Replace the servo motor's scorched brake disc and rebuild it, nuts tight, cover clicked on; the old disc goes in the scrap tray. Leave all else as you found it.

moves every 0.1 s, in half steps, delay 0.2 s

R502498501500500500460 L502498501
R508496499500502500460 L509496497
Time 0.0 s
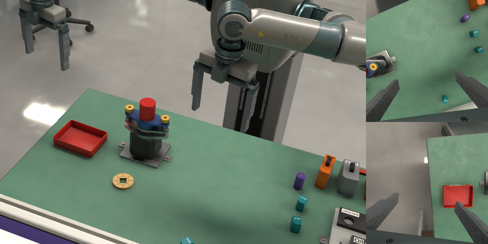C538 R420708577500600500583500444128e424653662 L539698508500600500583500444128e624643511

R521492495500504500460 L521492490
R546486483499506502474 L548484477499500502500
R573478473499510502500 L575476462
R601470461500516500500 L603472447
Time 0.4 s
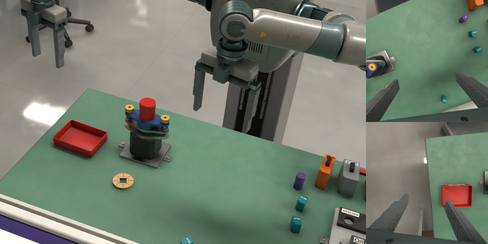C538 R422707576500600500582500443066e424652660 L542697507500600500583500444128e627643511

R618466453500522500500e526464438 L622470437e593510506
R628466450500528500500e534458431 L630476432e598514510
R630466449500534500500e539456427 L633484432e596518513
R630470449500540500500e544458423 L619502441
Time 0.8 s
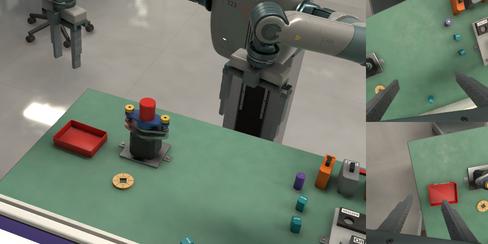C538 R441702568499600500574500433066e428647652 L561692496499600500583501444128e643645512

R630472449498544499500e549458419 L598520451
R631474448500544497500e553458420 L567532466
R630478449500542497500e559460419 L537532482
R628484450498538499500e563464417 L515524493
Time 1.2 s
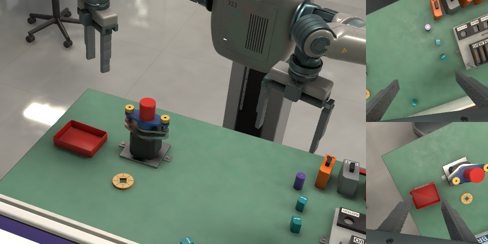C538 R464697558499600500555501417066e436639638 L579695486499600500583501444128e658650514

R626492452498534499500e566470419
R613502457498528499500 L499502504
R594514466500522497500
R565522477498516499500
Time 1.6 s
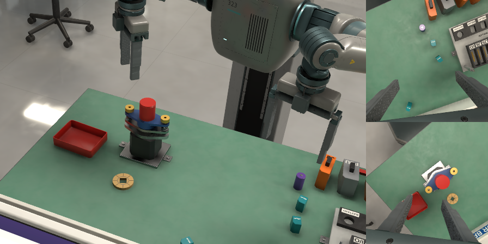C538 R486695549499600500536500407066e447632625 L582698485500600500583500444128e659652514

R537524489498510499500
R515520496500506500500
hold
hold
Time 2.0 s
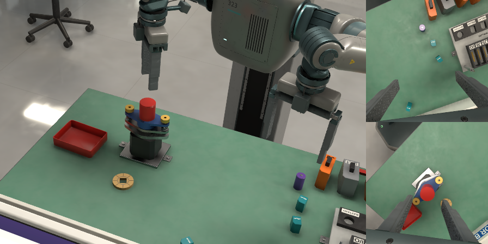C538 R495699545499600500529500404066e452632619 L581698485500600500583500444128e659652514

hold
R500498503498500499500
hold
R499498504
L498496506
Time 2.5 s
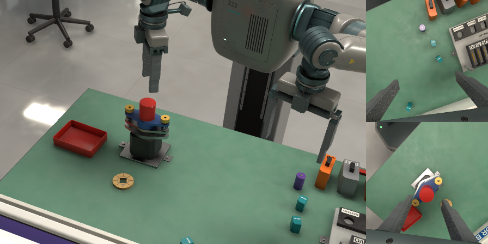C538 R495700545500600500528500404066e451633619 L581698485500600500583500444128e659652514

hold
hold
hold
R498508503
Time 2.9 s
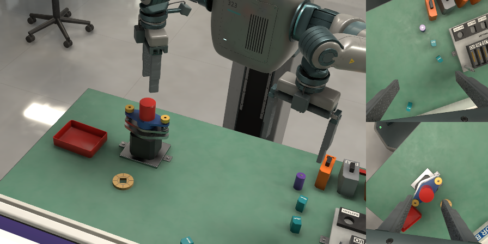C538 R495700545500600500528500404066e451633619 L581698486500600500583500444128e659652514

R496520502500498500500
R496542502
R494558501500496500500e491528489
R496570502
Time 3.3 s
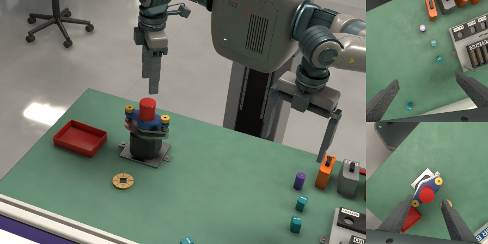C538 R495703545500600500529500404066e451635618 L581698486500600500583500444128e659652514

R496574502
R498572503 L500496503
R498564503
R499548504
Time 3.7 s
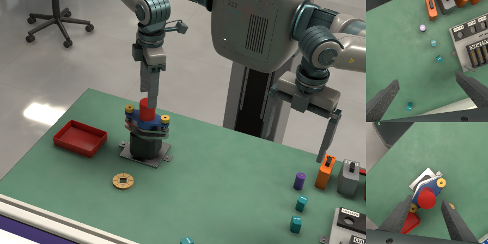C538 R494716545500600500530500405066e448640616 L581698486500600500583500444128e659652514

R499532504
R500516503
hold
hold
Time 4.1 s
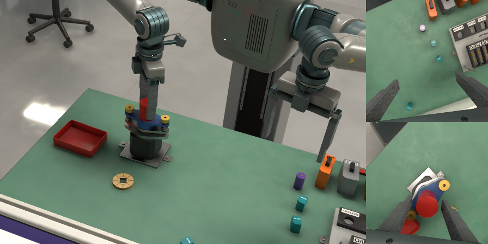C538 R494723545500600500530500405066e447644615 L581698485500600500583500444128e659651514

hold
R500498503500500500460
R499498504500500500460
R499498504500500500460
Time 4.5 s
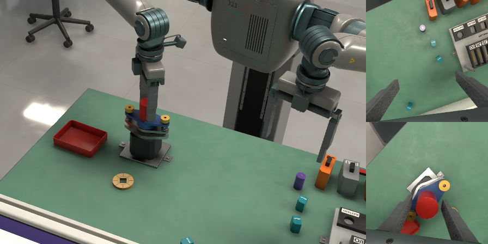C538 R494723545500600500530500405052e447644615 L581698485500600500583500444128e659651514

R500498503500500500490
R500498503500500500490
R500498503500498500490
hold
hold
R500498503500500500500
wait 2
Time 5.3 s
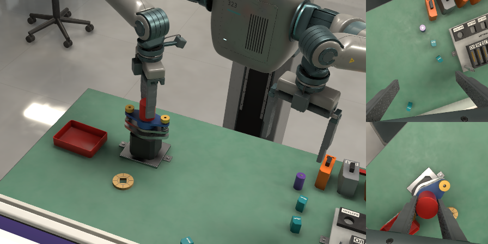C538 R494723545500600500530500405044e447644615 L581698485500600500583500444128e659651514

hold
R500492503
R500486503
R499474502
R498470503e505484503
R498462503
R499458504
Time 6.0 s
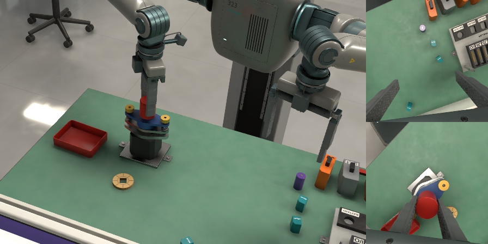C538 R494720545500600500531500405044e448643616 L581698485500600500583500444128e659651514

R500460503
R500464503
R500472503
R499480502
